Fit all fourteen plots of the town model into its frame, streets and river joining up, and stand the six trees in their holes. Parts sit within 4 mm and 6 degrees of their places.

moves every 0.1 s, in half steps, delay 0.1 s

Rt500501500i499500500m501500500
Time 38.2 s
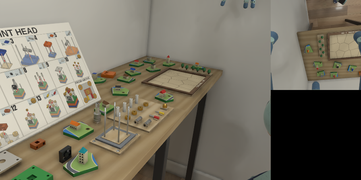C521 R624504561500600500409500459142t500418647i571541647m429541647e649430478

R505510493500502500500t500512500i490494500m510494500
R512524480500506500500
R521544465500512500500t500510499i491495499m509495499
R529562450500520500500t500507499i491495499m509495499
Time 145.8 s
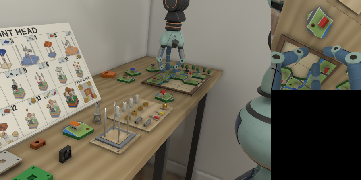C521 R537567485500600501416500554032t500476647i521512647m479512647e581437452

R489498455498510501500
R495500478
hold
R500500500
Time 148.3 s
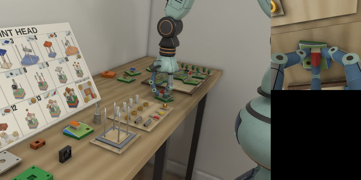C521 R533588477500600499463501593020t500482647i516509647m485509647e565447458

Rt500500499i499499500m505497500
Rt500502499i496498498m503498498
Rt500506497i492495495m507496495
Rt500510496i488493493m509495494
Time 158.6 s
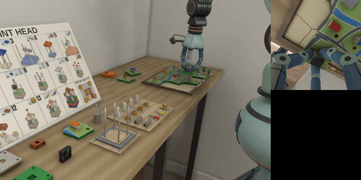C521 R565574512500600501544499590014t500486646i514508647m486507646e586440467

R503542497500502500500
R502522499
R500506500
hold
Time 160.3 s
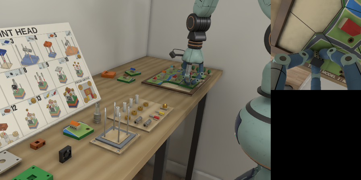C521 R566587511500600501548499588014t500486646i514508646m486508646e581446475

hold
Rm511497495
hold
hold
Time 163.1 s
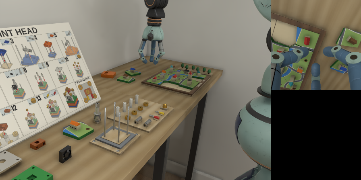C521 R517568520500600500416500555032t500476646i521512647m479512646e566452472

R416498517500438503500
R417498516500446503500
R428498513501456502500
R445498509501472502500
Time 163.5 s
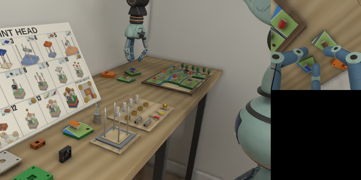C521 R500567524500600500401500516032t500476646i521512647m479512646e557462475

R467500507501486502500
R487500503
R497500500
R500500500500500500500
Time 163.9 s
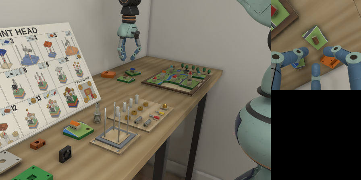C521 R495567524500600500400500509032t500476646i521512647m479512646e555465475

hold
hold
hold
R502506499500486500500
R502516499500470500500
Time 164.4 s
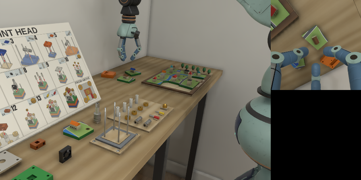C521 R495567524500600500400500509032t500476646i521512647m479512646e555465475

R500524500500452500500
R500526500498436501500
R502526499498424501500
R502526499500418500500
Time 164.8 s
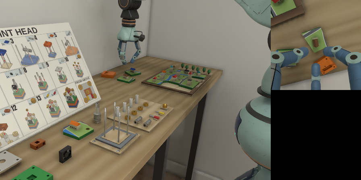C521 R495572524500600499405500468032t500476646i521512647m479512646e554467477

R500526500501416502500
R500526500501416502500
R502528499500418500500
R502530499500422500500
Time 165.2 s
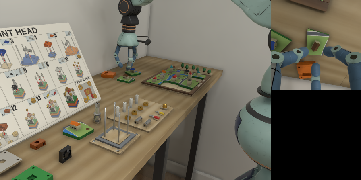C521 R496578524500600500443500418032t500476646i521512647m479512646e552470478

R500532500500438500500
R500532500500458500500
R502532499500478500500
R502528499
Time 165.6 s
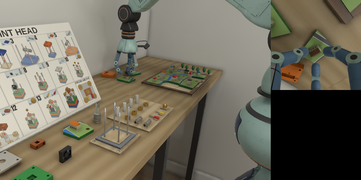C521 R496585524500600500481500402032t500476646i521512647m479512646e551473479

R500516500
hold
R500500500
hold
Rt500504500i495497500m504498500
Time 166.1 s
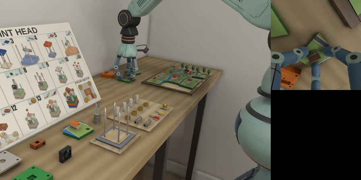C521 R496588524500600500482500402032t500476646i521512647m479512646e550475479

hold
Rt500504500m504498500
Rt500504501i495497500m504497500
Rt500504500i495497500m504497500
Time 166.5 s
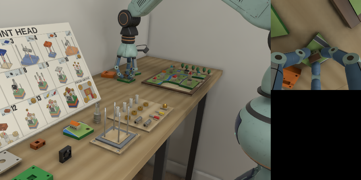C521 R496588524500600500482500402023t500480646i516509647m483510647e550475479

Rt500505500i495497500m504497500
Rt500505500i495497500m505498500
Rt500502499i497498498m503499498
Rt500505497i493496495m507496496
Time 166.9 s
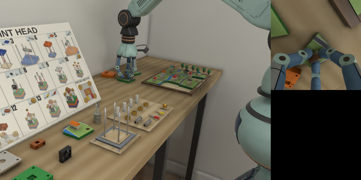C521 R496588524500600500482500402015t500484647i513507648m486508647e550474479

Rt500506496i491495494m509494494
R500496500m508494496
R500480500t500506497
R500458500500502500500i493496497
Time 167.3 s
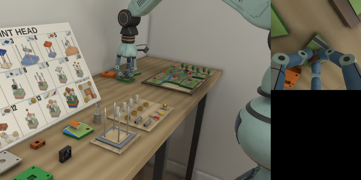C521 R496586524500600500482500402013t500484646i511506646m487508646e551474479

R504438499500516500500m508494495
R510426497500534500500
R526434491500554500500t500507497i493496496
R544454485500568500500
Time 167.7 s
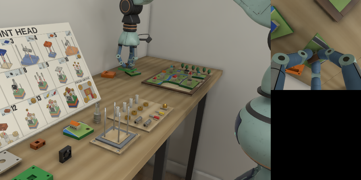C521 R499572523500600500458500409013t500484646i511506646m487507646e556464475

R552476481500574500500
R553490480499576498500
R553498480499578498500
R553500480500578500500
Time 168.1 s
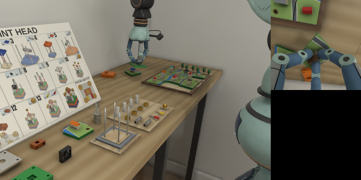C521 R509569519499600500419499441012t500484646i511506646m487507646e562457472

R553500480500580500500
R552500481499582498500m507493496
R549500484499580498500
R549500484499580498500
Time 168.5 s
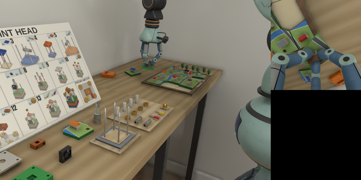C521 R522569514499600500400499506013t500484646i511506646m487507646e569449468

R547500482499580498500
R549498481500582500500
R550500482500582500500
R550500482500580500500
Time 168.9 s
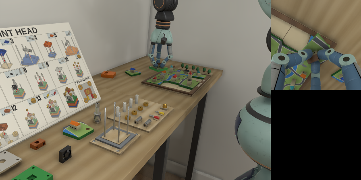C521 R533569510499600501422499562013t500484646i511506646m487507646e575444465

R550500482499580498500
R550500482499578498500
R553500480500576500500i494497497m508493495
R556500477500576500500
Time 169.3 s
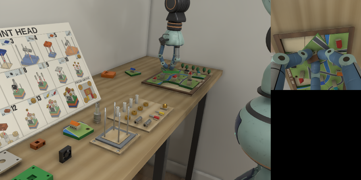C521 R544569506499600501471499596013t500484646i511506646m487507646e580440462

R561508476499576498500
R558520479500572500500
R543540486500558500500
R525558493499542498500
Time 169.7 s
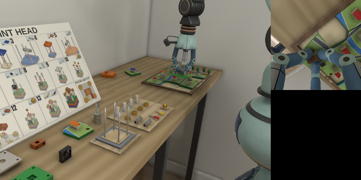C521 R556574501499600501523499597013t500484646i510506646m487507646e583439461

R510556497500522497500i497497498m507494496
R503542497502506499500t500506497i498498499m506494496
R502524499
hold
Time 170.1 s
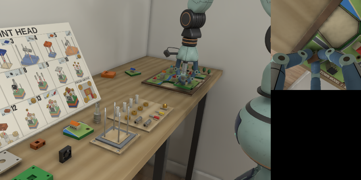C521 R557583501500600501533499594013t500484646i511506646m487507646e579443467

Rm505494497
Ri498498499
hold
R497500500
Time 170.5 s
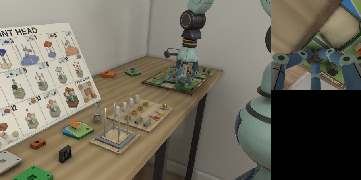C521 R557583501500600501533499594013t500484646i511506646m487507646e579443467

R496500501500498500500
R495502504
R497504503500498500500
R498504501
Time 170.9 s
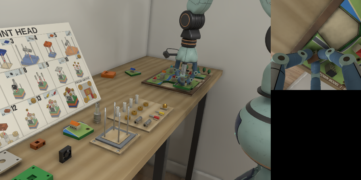C521 R557584501500600501532499595013t500484646i511506646m487507646e578444468

R500506500
R500508500
R502510499
R502510499
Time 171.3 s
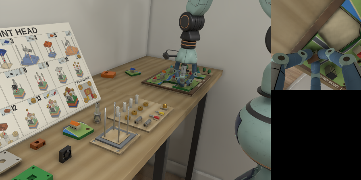C521 R557586501500600501532499595013t500484646i511506646m487507646e577445469

R503508497
hold
R502504499
hold
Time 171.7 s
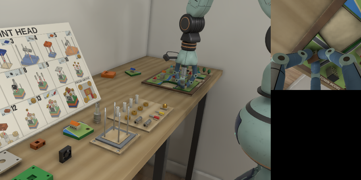C521 R557587501500600501532499595013t500484646i511506646m487507646e577445470

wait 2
Rt500503499i499499500m503497499
Rt500501500i499500500m501500500
Rt500498500i502501500m498501500
Rt500496500i504502500m496502500
Rt500492500i509505500m493503500
Rt500493500m494503500
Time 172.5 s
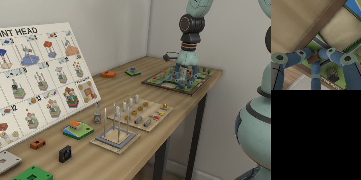C521 R557587501500600501532499595019t500481646i514508646m484509646e577445470

Rt500497500
hold
R500486500
R500464500
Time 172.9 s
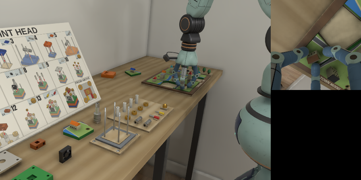C521 R557587501500600501532499595031t500476646i521512647m479511646e577445470

R491438492500496500500
R479418478500490500500
R459424456500482500500
R433458431498476501500
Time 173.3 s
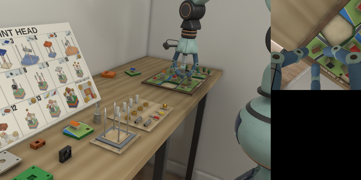C521 R552571496500600502524499597031t500476646i521512647m479511646e584437457

R415484415498470501500
R411496410499468498500
R412498409499466498500
R414498408498462501500
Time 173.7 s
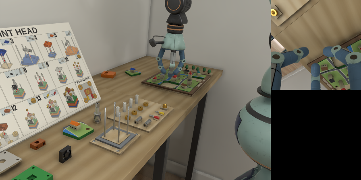C521 R533568477501600502501498600031t500476646i521512647m479511646e579437450

R414500410498462501500
R415500412497462500500
R414500410496460501500
R416500413497460503500
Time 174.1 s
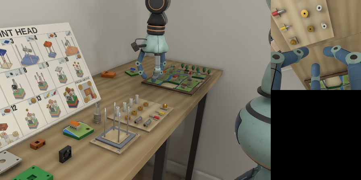C521 R515568457500600501471499596031t500476646i521512647m479511646e571440444

R415500412498460501500
R415500412498460501500
R415500412498462501500
R415498412498462501500
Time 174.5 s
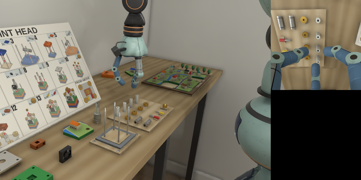C521 R496567438500600501444499583031t500476646i521512647m479511646e560446438

R414498410498464501500
R412500409498466501500
R416500413498470501500
R422498417498476501500
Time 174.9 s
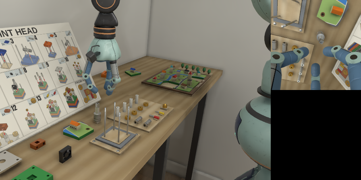C521 R477567418500600501425500566031t500476646i521512647m479511646e548455429

R435498429498482501500
R451500450498488501500
R470500470498494501500
R488500489
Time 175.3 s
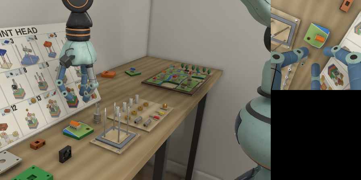C521 R465567407500600500419500558031t500476646i521512647m479511646e541464423

hold
hold
hold
R500518500500496500500
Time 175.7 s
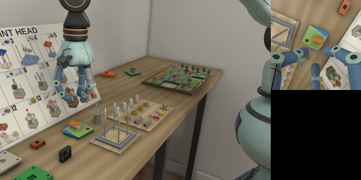C521 R465567406500600500419500558031t500476646i521512647m479511646e541464423

R498538501500494500500
R497558503500490500500
R497570503500486500500
R498568501500488500500
